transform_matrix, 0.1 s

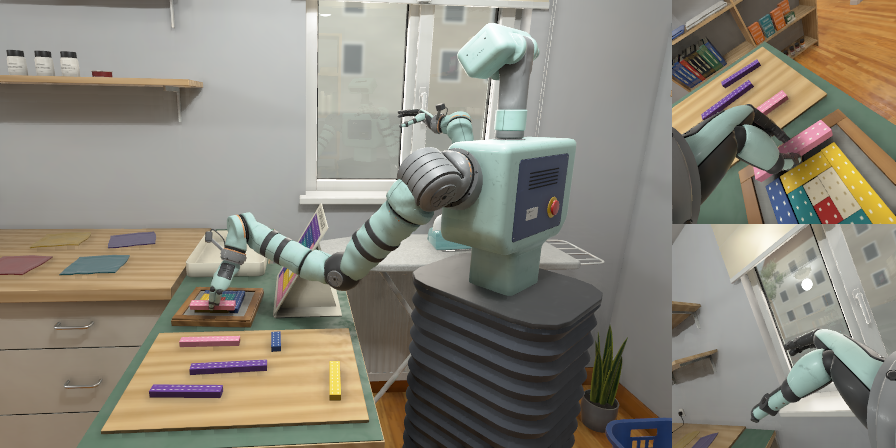R 514 -227 499, 74 64 -19, 66 -65 38, 81, tips 13 -10 103, 18 89 104, 3 90 105. L 472 502 55, 39 9 -92, 73 -64 25, 9, tips 13 -24 105, 13 -53 105, 5 -38 53. Base. Camera -496 944 551, 72 -64 -27, -66 -75 2
right matrix: -0.119 0.659 0.743 0.514 0.411 -0.648 0.641 -0.227 0.904 0.382 -0.194 0.499; gripper: 0.081; thumb: 0.013 -0.010 0.103; index: 0.018 0.089 0.104; middle: 0.003 0.090 0.105
left matrix: 0.561 0.729 0.393 0.472 0.765 -0.637 0.090 0.502 0.316 0.251 -0.915 0.055; gripper: 0.009; thumb: 0.013 -0.024 0.105; index: 0.013 -0.053 0.105; middle: 0.005 -0.038 0.053
base: 0.000 0.000 0.000

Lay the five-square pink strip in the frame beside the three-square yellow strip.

right matrix: -0.119 0.659 0.743 0.515 0.411 -0.648 0.641 -0.228 0.904 0.381 -0.194 0.499
left matrix: 0.572 0.716 0.401 0.473 0.756 -0.650 0.082 0.501 0.320 0.256 -0.912 0.049; gripper: 0.000; thumb: 0.014 -0.038 0.101; index: 0.015 -0.039 0.100
